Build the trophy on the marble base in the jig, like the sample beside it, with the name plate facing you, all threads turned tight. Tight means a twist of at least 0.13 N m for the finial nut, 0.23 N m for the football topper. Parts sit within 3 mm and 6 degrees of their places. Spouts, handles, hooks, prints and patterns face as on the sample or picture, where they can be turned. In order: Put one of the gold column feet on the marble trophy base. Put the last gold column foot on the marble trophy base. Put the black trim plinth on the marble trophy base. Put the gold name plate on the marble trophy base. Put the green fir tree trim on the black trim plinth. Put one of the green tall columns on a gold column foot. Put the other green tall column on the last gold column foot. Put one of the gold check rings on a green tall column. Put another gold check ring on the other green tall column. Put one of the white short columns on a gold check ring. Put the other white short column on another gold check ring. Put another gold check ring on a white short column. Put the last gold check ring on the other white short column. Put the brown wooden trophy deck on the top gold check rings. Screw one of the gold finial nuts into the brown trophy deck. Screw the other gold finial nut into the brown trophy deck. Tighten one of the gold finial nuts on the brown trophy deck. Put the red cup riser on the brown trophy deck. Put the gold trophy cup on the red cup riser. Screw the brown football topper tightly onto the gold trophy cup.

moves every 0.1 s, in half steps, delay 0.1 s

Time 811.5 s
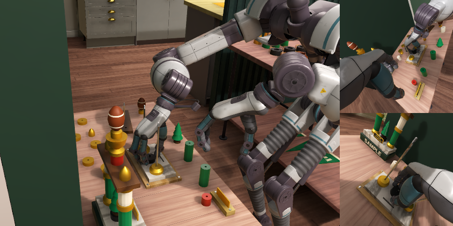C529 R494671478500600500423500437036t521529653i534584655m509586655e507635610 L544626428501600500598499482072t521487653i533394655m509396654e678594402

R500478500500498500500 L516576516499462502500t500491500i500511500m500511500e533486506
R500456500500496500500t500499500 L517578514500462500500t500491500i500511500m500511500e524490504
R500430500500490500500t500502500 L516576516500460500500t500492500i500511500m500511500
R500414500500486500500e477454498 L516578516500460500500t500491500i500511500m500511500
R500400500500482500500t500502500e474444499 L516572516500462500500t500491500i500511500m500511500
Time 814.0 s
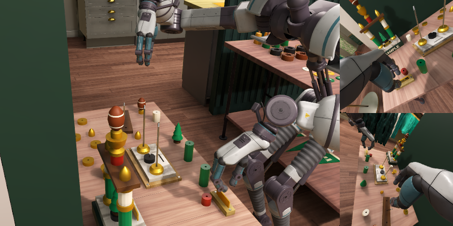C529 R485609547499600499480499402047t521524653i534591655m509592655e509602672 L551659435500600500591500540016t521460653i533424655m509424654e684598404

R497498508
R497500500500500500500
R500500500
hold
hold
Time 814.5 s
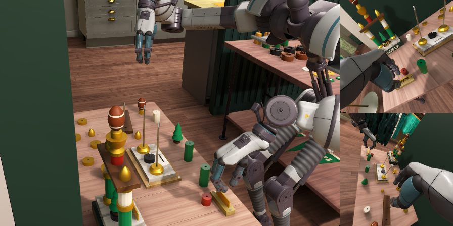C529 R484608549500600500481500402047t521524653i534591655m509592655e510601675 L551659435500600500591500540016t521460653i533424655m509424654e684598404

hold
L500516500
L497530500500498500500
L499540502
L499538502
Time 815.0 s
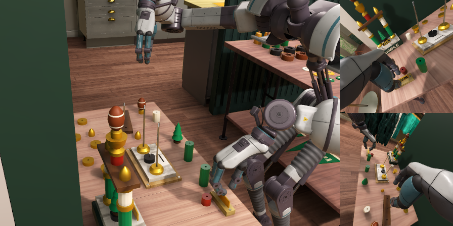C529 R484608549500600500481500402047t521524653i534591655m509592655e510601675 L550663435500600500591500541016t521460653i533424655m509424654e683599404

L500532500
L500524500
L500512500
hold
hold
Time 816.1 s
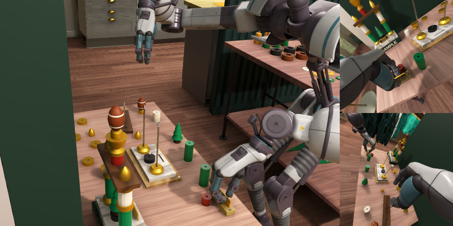C529 R484608549500600500481500402047t521524653i534591655m509592655e510601675 L550669435500600500591500541007t522456653i534429655m509428654e683602405

Lt500496500i500500499m500505500
Lt500496500m500499500
Lt500496500
Lt500498499i500501500m500503499
Lt500493497i499505498m500508497
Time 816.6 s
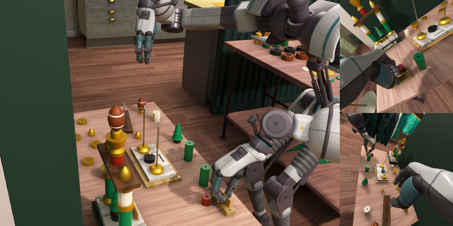C529 R484608549500600500481500402047t521524653i534591655m509592655e510601675 L550669435500600500591500541002t522451653i534429655m509429655e683602405

Lt501487495i498508497m499511496
L500498500t501485495i498509497
L502480501i499507498
L502456501
L500430500
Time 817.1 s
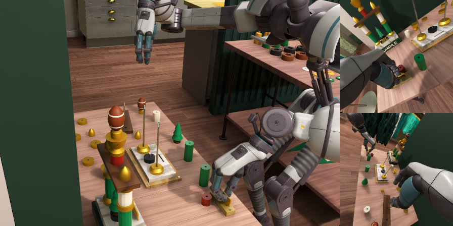C529 R484608549500600500481500402047t521524653i534591655m509592655e510601675 L550667435500600500591500541000t522450653i533431654m509431655e683602405

R500500500 L498416503
L491418516
L483432532
L470456557e439540496
L460478577e415562499
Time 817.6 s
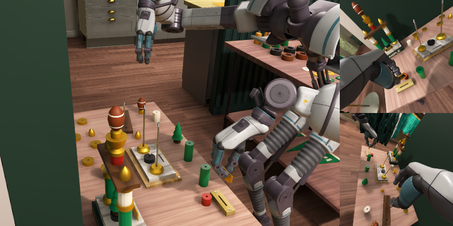C529 R484608549500600500481500402047t521524653i534591655m509592655e510601675 L548648439500600500591500541000t522450653i534431654m509432655e681599404

L451492590e396576505
L447498590e385578515
L440500585e380574521
L433500578e377566526
L423498571e375556532
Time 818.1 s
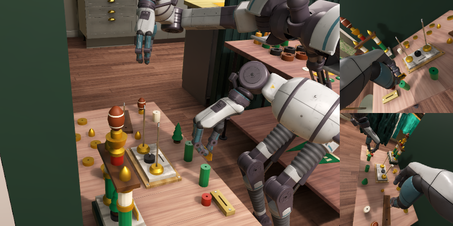C529 R484608549500600500481500402047t521524653i534591655m509592655e510601675 L535646461500600501591500542000t522450653i534431654m509432655e655617406

L416498564e377546536
L413500558497502500500e382536539
L413504554e391530541
L420512549e408524541
L432528541e433524536
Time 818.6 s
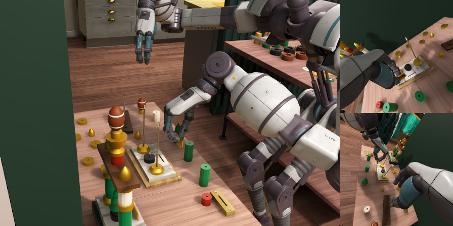C529 R484608549500600500481500402047t521524653i534591655m509592655e510601675 L514647477500600500591500541000t522450653i534431654m509432655e624628415

L453542528
L471554517
L487552508
L495542504
L499524502
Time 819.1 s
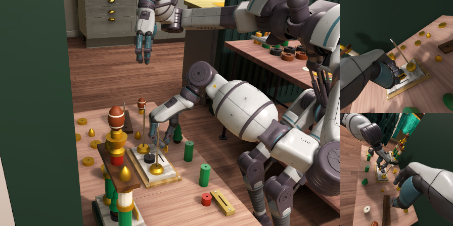C529 R484608549500600500481500402047t521524653i534591655m509592655e510601675 L504658482500600500591500541000t522450653i534431654m509432655e614635422

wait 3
Li498508497
hold
hold
L500512497511502508500
L499524494520504514500
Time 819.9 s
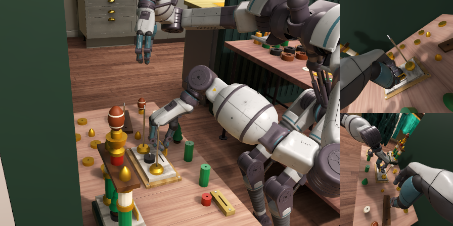C529 R484608549500600500481500402047t521524653i534591655m509592655e510601675 L504660482500600500591500541000t522450653i533431654m509432655e615636423

L502526494516504511500
L502516497
L500508500
L499506502
L500504500
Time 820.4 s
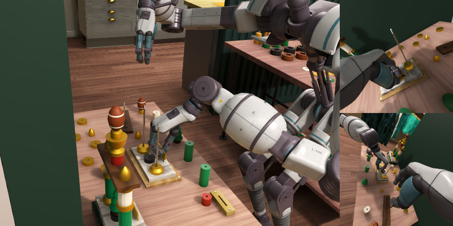C529 R484608549500600500481500402047t521524653i534591655m509592655e510601675 L504664482493599509592503539000t522450653i533431654m509432655e624639422

L500504500
L498502499
Le500494497
L498502499
L500502497
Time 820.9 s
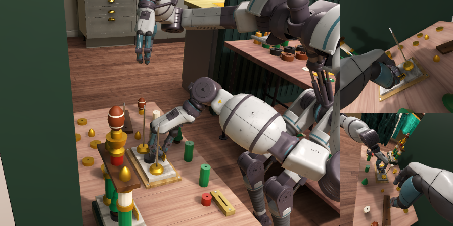C529 R484608549500600500481500402047t521524653i534591655m509592655e510601675 L503665482493599509592503539000t522450653i533431654m509432655e624639422

L501502496498500499500
L502500497497500498500
L503500500494500498500
L502502501492500497500
L498502503489500495500
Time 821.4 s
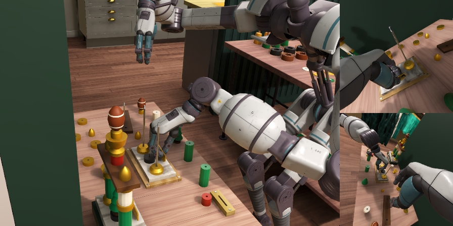C529 R484608549500600500481500402047t521524653i534591655m509592655e510601675 L504665481494600507592503539000t522450653i533431654m509432655e623638421

L497504505487500494500
L497506505
hold
L502502501
hold
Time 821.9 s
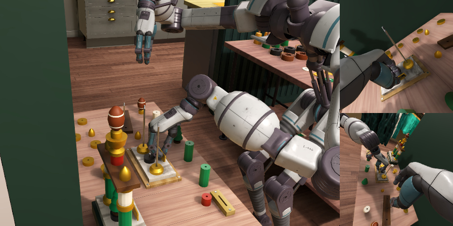C529 R484608549500600500481500402047t521524653i534591655m509592655e510601675 L503666482498600500592502539000t522450653i533431654m509432655e619638423

hold
hold
L500506500
L500510500
L500510500
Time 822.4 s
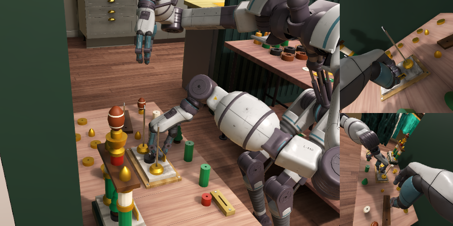C529 R484608549500600500481500402047t521524653i534591655m509592655e510601675 L503666482497600500592502539000t522450653i533431654m509432655e619638423

hold
hold
Lt501490497i499506498m500507497
Lt500497499i500502499m500502499
Lt500501500i500499500m500499500
hold
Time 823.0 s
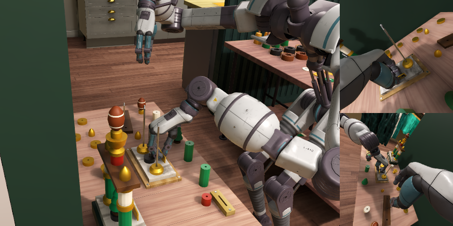C529 R484608549500600500481500402047t521524653i534591655m509592655e510601675 L503667482497600500592502539000t522451653i533431654m509432655e619639423

Li500499500m500499500
Lt500501500i500499500m500499500
Lt500503500i500497500m500497500
Lt500508500i500493500m500492500
Lt500511500i500490500m500490500
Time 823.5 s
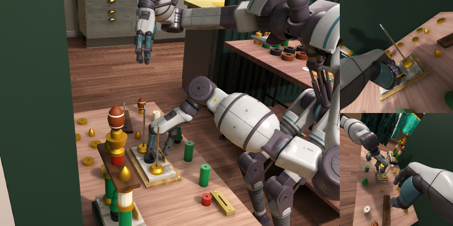C529 R484608549500600500481500402047t521524653i534591655m509592655e510601675 L503668482497600500592502539004t521453653i533428654m509429655e619639423

Lt500512500i500489500m500489499
Lt500512500i500487500m500486500
Lt500512500i500483500m500483500
Li500483501m500483501
Li501482501m500483501
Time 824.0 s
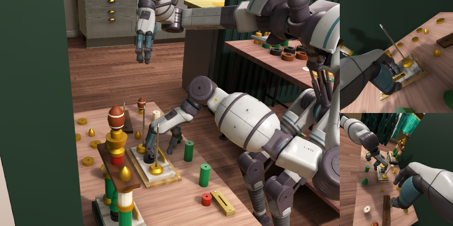C529 R484608549500600500481500402047t521524653i534591655m509592655e510601675 L504667483498600500592502539033t521470653i533417653m509417652e620639423

Li501483501m501483502
Lt500501500i501484501m501489502
L495508494i501485502m501493503
L497508498
L498504499i500498501m501497502
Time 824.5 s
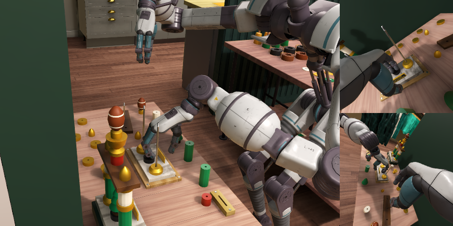C529 R484608549500600500481500402047t521524653i534591655m509592655e510601675 L503666482496600500592503539053t521475653i534399654m509403653e620639423

L498490499i500499501m500499503
L498474499501502498500i500502500m500500502
L503468507501506498500i500508500m500503501
L511472515498510499500i500510499m500506499
L524478532498516499500m500506499e500486490
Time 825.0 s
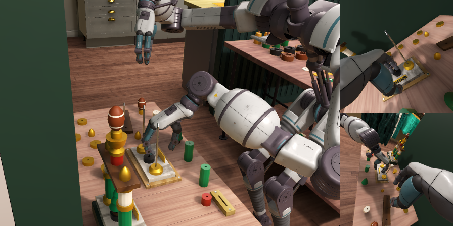C529 R484608549500600500481500402047t521524653i534591655m509592655e510601675 L503662482497600500593502537053t521475653i534401655m509402656e618637423

L534482549501520498500i500504500m500504499e502488490
L546484564501526498500m500502499
L549482576501530498500
L546476584500532497500
L538474585501532496500
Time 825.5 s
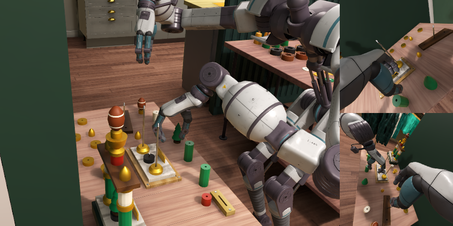C529 R484608549500600500481500402047t521524653i534591655m509592655e510601675 L513657496498600500598502519046t521475653i534408655m509408655e619635421

L524474580501530498500
L514476574501528498500e461494514
L508480559501522498500
L503484541501514498500
L501492523501508498500
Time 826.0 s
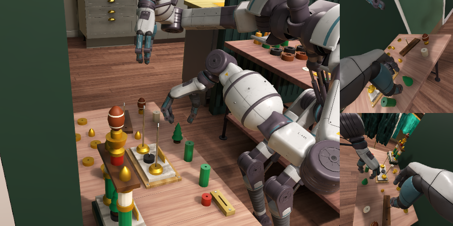C529 R484608549500600500481500402047t521524653i534591655m509592655e510601675 L519651515499600499600501494046t521475653i534408655m509409654e610635425

hold
hold
hold
hold
L497518500
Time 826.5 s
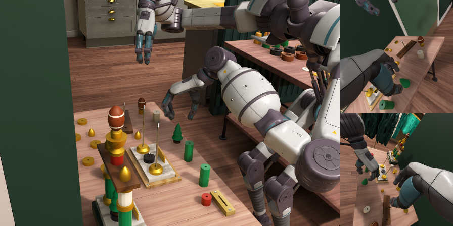C529 R484608549500600500481500402047t521524653i534591655m509592655e510601675 L519650518500600500600500490046t521475653i534408655m509409654e608635426

L497536500
L499552502
L500556500
L500558500
L501552498e522516500
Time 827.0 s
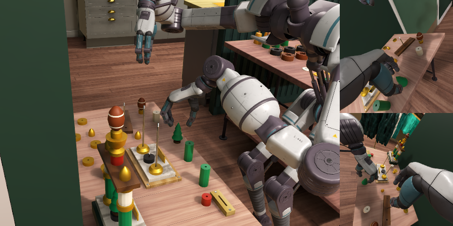C529 R484608549500600500481500402047t521524653i534591655m509592655e510601675 L519659518500600500600500490046t521475653i534408655m509409654e611639427

L500540500e516510499
L500526500
L500512500
L500506500
hold
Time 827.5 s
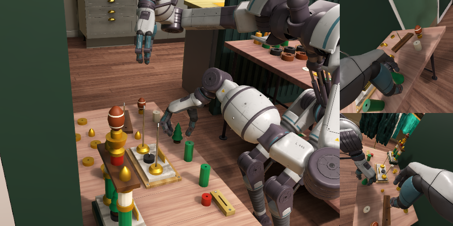C529 R484608549500600500481500402047t521524653i534591655m509592655e510601675 L519668518500600500600500490046t521475653i534408655m509409654e615642427

hold
Li500503500m500502500
Lt500496500i500506500m500505500
Li500506500
Li500506500m500505500
Lt500497500i500506500m500505500
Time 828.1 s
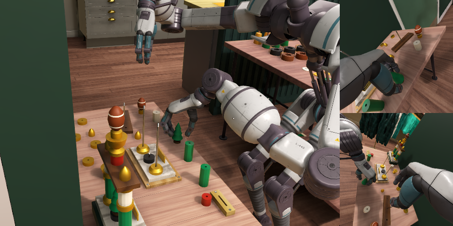C529 R484608549500600500481500402047t521524653i534591655m509592655e510601675 L518669518500600500600500490039t521472653i534413655m509413654e615642427

Lt500497500i500506500m500505500
Lt500496500i500506500m500505500
Lt500496500i500506500m500505500
Lt500496500i500506500m500505500
Lt500499500i499502499m500501500
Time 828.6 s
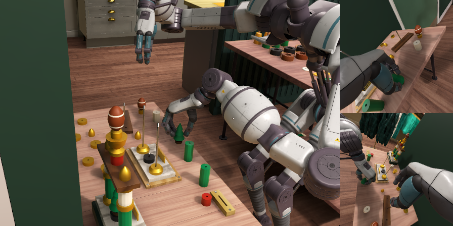C529 R484608549500600500481500402047t521524653i534591655m509592655e510601675 L518669518500600500600500490027t521469653i534422655m509420655e615642427

Lt501495499i499503499m500501499
Lt501490498i499504498m499503498
L500498500t501487497i499506498m499505498
L500480500500498500500
L500460500500496500500t501488497i499507498m500505498
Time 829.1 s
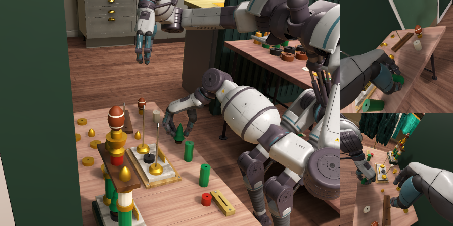C529 R484608549500600500481500402047t521524653i534591655m509592655e510601675 L518669518500600500600500490025t521468653i534423655m509421654e615642427

L499442494500494500500
L499436484500492500500
L503448461500490500500
L501468435500490500500e529468466
L495484416500490500500e544466462
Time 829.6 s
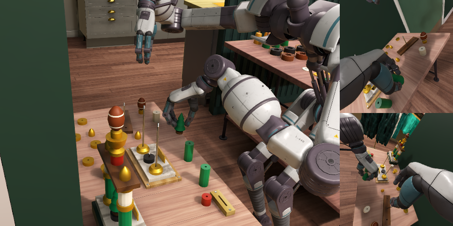C529 R484608549500600500481500402047t521524653i534591655m509592655e510601675 L519656514500600500600500496024t521467653i534424655m509421654e612638425

L481490409500488500500e543470467
L464496412500488500500e529476476
L446498416500488500500e510480485
L436498421500488500500
L433496421500488500500
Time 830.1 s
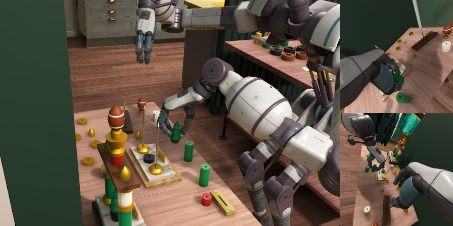C529 R484608549500600500481500402047t521524653i534591655m509592655e510601675 L512653493500600500600500506024t521467653i534424655m509421654e620631418

L437496426499490502500
L445496435497490500500
L457498450499492502500
L469498464499494502500
L484500481
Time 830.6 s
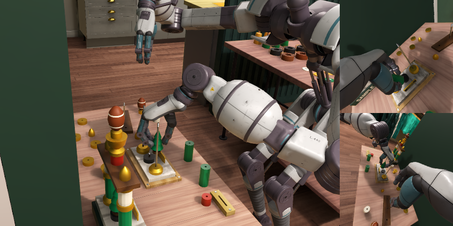C529 R484608549500600500481500402047t521524653i534591655m509592655e510601675 L498652475501600500599499515024t521467653i534424655m509421654e617628418

L495498494
hold
hold
hold
L492506514500500497500e484498506
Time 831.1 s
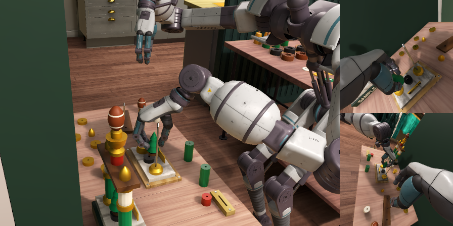C529 R484608549500600500481500402047t521524653i534591655m509592655e510601675 L496652473500600500599500516024t521467653i534424655m509421654e617628418

L483512527501500496500e469500513
L481514531501500496500
L488516521
L496516509
L500516503
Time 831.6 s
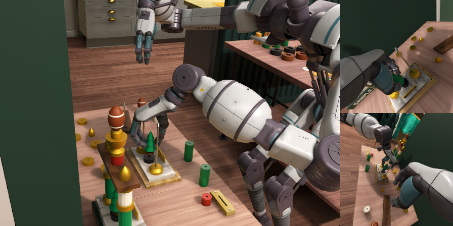C529 R484608549500600500481500402047t521524653i534591655m509592655e510601675 L493655478503600500599497516024t521467653i534424655m509421654e611629420

L500510500
hold
hold
hold
L500508500
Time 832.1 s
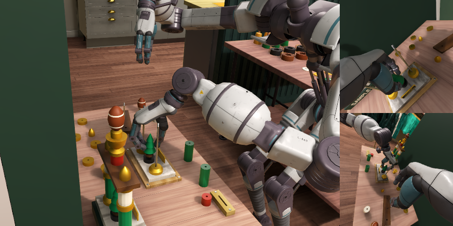C529 R484608549500600500481500402047t521524653i534591655m509592655e510601675 L493657478503600500599497516024t521467653i534424655m509421654e612630421

L502516501
L502516501
hold
hold
L500502500501500498500t501491498i499505499m500504499
